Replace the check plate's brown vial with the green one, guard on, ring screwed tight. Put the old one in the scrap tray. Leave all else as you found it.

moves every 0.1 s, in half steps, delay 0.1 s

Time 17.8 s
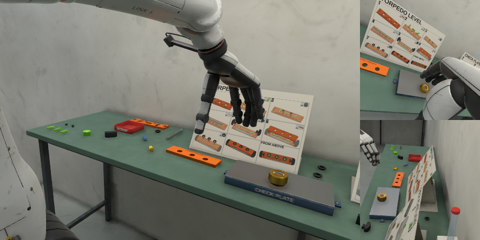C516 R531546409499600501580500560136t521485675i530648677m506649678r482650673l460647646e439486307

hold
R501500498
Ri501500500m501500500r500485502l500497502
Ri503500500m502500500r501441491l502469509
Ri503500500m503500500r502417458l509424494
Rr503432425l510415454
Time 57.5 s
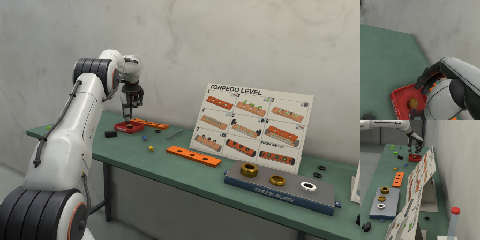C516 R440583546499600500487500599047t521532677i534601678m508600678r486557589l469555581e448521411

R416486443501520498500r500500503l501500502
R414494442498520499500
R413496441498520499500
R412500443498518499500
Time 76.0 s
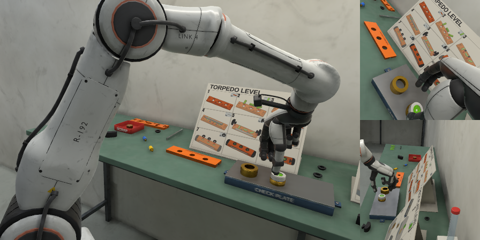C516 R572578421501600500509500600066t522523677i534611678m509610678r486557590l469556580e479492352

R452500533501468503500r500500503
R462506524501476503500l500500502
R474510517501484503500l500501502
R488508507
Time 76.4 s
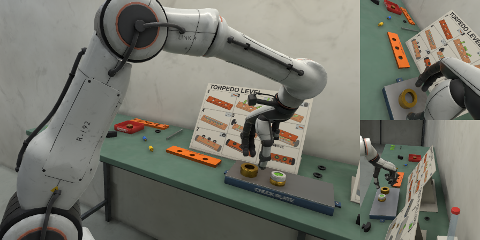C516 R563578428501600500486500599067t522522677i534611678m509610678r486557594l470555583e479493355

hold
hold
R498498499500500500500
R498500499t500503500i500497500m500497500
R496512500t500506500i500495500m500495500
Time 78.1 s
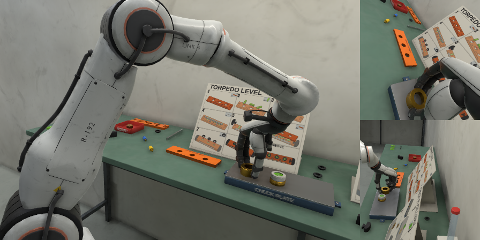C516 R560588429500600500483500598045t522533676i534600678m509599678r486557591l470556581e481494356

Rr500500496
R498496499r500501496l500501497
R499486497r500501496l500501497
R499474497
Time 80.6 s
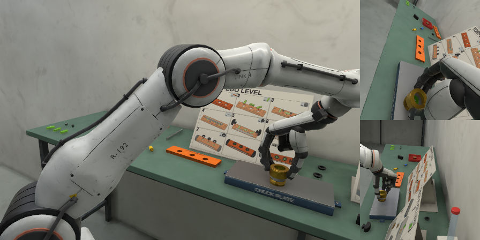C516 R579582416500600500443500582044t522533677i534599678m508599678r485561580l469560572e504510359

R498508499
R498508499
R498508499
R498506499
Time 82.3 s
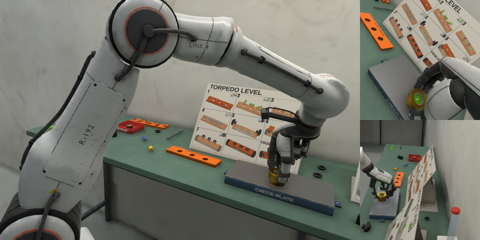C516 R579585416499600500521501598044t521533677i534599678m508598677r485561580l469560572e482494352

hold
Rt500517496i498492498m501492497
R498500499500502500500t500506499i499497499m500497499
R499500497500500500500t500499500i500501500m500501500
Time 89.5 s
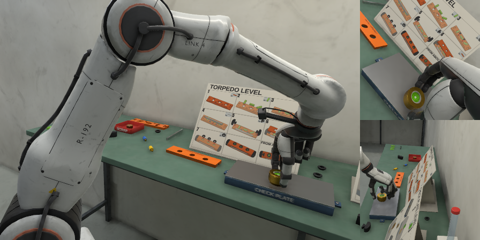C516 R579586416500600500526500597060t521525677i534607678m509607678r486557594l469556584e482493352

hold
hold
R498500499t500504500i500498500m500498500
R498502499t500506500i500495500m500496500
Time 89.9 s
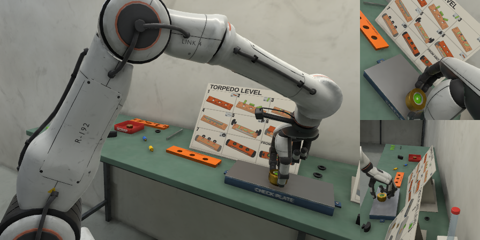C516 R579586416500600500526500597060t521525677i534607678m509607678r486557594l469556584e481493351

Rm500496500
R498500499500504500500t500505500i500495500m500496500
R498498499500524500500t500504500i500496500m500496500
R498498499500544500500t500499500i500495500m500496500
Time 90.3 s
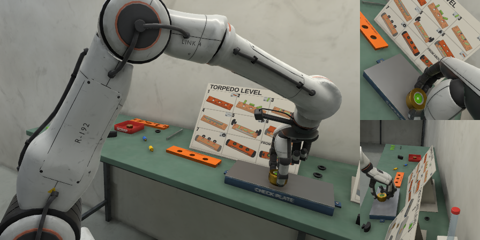C516 R579586416500600500529500596049t521531677i534601678m509602678r486557594l469556584e481493351

R498496499501550498500i500501500m500496500
R498496499499550497500t501508498i499497499m500498499r500500499
R498496499499546497500t502524495i498490498m500491497r500501497l501500497
R498496499499542497500t503537490i498482496m499485495r500500496
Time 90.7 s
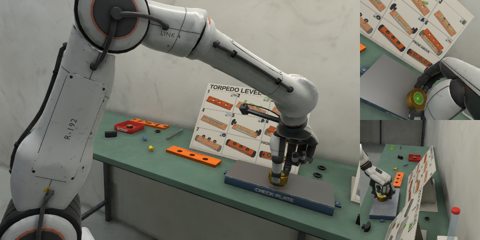C516 R579586416499600500562501578046t521532676i534600678m509599677r486557593l469556584e473490350

R498496499499538497500t505540488i498481495m499483494r500500496l501501496
R500496500499534497500i498480495m499482494r500500496l501501496
R500496500499534497500r500500496
R500496500499532497500i497480495r500501496l500501497
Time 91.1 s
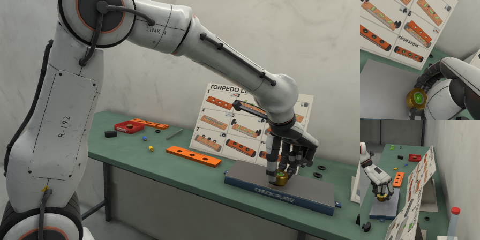C516 R579586416499600500582501558043t521534676i534599678m508598677r486557588l470557579e467488350

R500496500499532497500r500501496l500501497
R500496500498532499500
R500496500498532499500r499501496l500501497
R501496498499536497500
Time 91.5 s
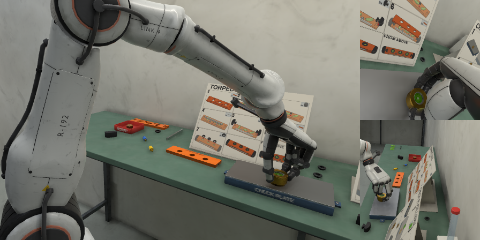C516 R578586416499600500593501536043t521534676i534599678m508598677r486558584l470558575e465487351

R501496498499540497500
R501496498498542499500m500483494r500502498l500501498
R502496501498546499500
R503496499499550497500
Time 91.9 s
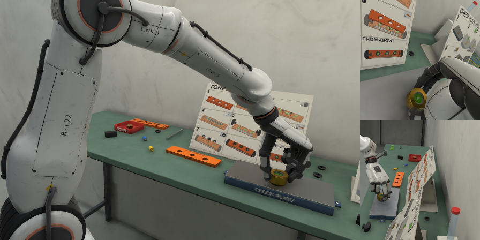C516 R578587416499600501600501506043t521534676i534599678m508598677r486559580l469560573e465488353

R503496499499550497500t504539487r499502499
R503496499498548499500
R503494499498548499500
R503494499498550499500
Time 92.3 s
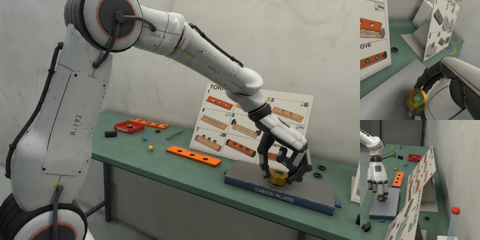C516 R578587416499600501595501469043t519534676i534598678m508598677r485561579l469560572e468489358

R503494499498550499500
R502494496498550499500
R502494496497552501500t509540488
R502496496497548501500
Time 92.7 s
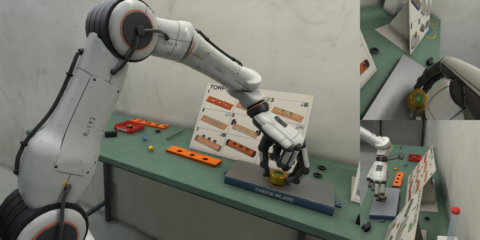C516 R579587417500600501578500437043t515534676i534598678m509599678r485561579l469560572e474493365

R500496496498532499500t514540487m499481493
R498494495500514500500t518540488
hold
R501496498t519540488m500483494
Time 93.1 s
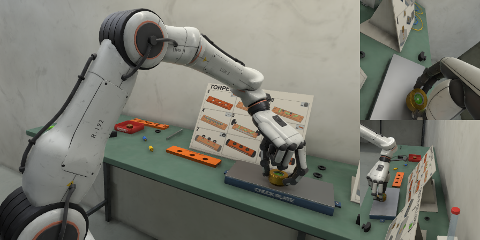C516 R578587416500600500565500424041t512534676i535597678m508597677r485561579l469560572e478497370

Rt515531492i497486496m500488495
Rt505511499i499495499m500496499
Rt499500500i500501500m499500500
R503494499t500499500i500501500m500501500
Rt501499500i500502500m500502500
R499494497t501499500i500502500m500502500
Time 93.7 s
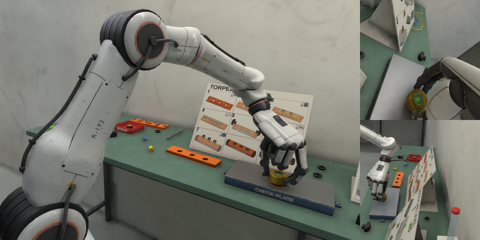C516 R579586416500600500565500424045t511532676i535599678m508599678r485561579l469560572e479497370

R499490497t503495500i500505500m500506500r500499502l500499502
R499474497t507490500i499510500m500511500l501496504
R498458499500498500500t508489500i499511500m500512500r500497508l500498506
R495434497500490500500t506494500m500506500r500498505l501498508
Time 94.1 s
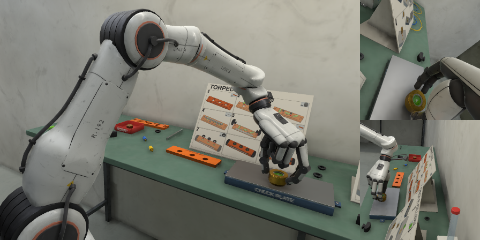C516 R579584416500600500565500424058t515526676i535605678m508606678r486560581l469558574e478497370

R490420493499478502500r501496506
R476414485500472500500t501501500r501498505l501499505
R462418478500472500500t501501500
R449438472500474500500r500500503l501500502
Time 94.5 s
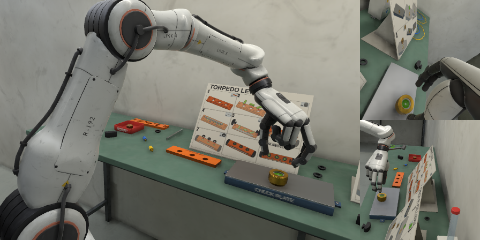C516 R576568415500600500575500433070t520520676i534612678m508612678r486556589l469556582e472492364

R444466469500478500500r499501502
R453484474500482500500r499501502
R464486479500486500500r500501502
R481494489
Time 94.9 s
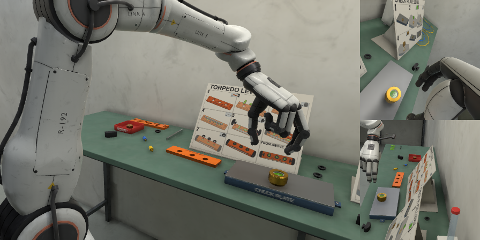C516 R566559409501600500585499448070t521521676i534612678m508612678r486557592l470556584e458486352

R494498495
hold
hold
hold
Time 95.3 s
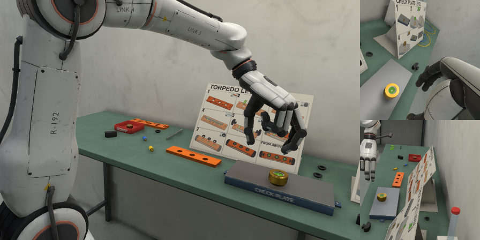C516 R563558408500600500587500450070t521521676i534612678m508612678r486557594l470556584e455486350

hold
hold
hold
hold
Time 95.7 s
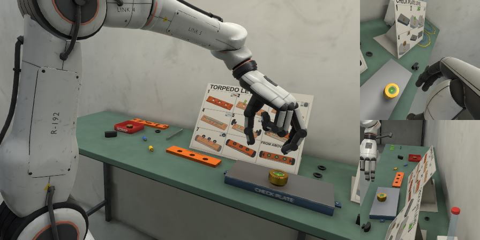C516 R563558407500600500587500450070t521521676i534612678m508612678r486557594l470556584e456486350

hold
hold
hold
hold
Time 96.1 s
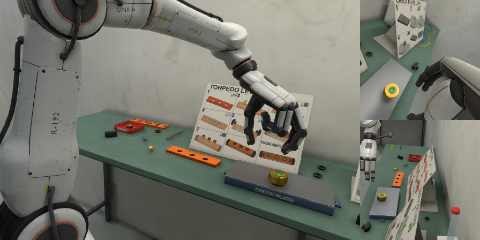C516 R563558407500600500587500450070t521521676i534612678m508612678r486557594l470556584e456486350

done
